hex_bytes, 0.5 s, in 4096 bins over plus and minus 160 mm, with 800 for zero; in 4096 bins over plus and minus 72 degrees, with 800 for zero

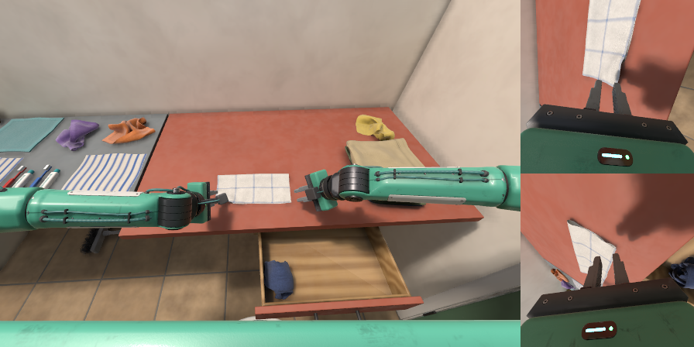R 131 563 407, -48 78 39, 30 57 -76, 20. L -152 561 396, 21 71 67, 2 68 -73, 20. Base. Head 0 48. Camera 1444, 0 75 67, 100 0 0

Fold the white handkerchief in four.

79A7926636EC85973DC657D47B85C87858C87D3C64800800800800800
